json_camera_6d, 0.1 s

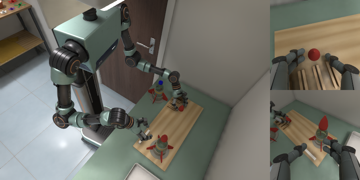R 70 223 901, 64 43 64, 8 79 -61, 42, tips 0 -30 145, 12 29 146, -12 29 147. L 336 121 1217, 29 90 34, -84 40 -35, 54, tips 0 36 145, 12 -35 147, -12 -35 146. Base. Camera 1060, 3 -62 -79
{"right": {"position": [0.070, 0.223, 0.901], "rotation": [0.763, -0.440, -0.473, 0.080, 0.791, -0.607], "gripper": 0.042, "thumb": [0.000, -0.030, 0.145], "index": [0.012, 0.029, 0.146], "middle": [-0.012, 0.029, 0.147]}, "left": {"position": [0.336, 0.121, 1.217], "rotation": [0.455, 0.184, -0.871, -0.843, 0.403, -0.355], "gripper": 0.054, "thumb": [0.000, 0.036, 0.145], "index": [0.012, -0.035, 0.147], "middle": [-0.012, -0.035, 0.146]}, "base": [0.000, 0.000, 0.000]}

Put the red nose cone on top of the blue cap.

{"right": {"position": [0.070, 0.223, 0.901], "rotation": [0.764, -0.440, -0.472, 0.080, 0.791, -0.607], "gripper": 0.043, "thumb": [0.000, -0.031, 0.145], "index": [0.012, 0.028, 0.146], "middle": [-0.012, 0.028, 0.146]}, "left": {"position": [0.339, 0.131, 1.221], "rotation": [0.454, 0.181, -0.872, -0.842, 0.406, -0.354], "gripper": 0.054, "thumb": [0.000, 0.036, 0.145], "index": [0.012, -0.035, 0.147], "middle": [-0.012, -0.035, 0.146]}, "base": [0.000, 0.000, 0.000]}
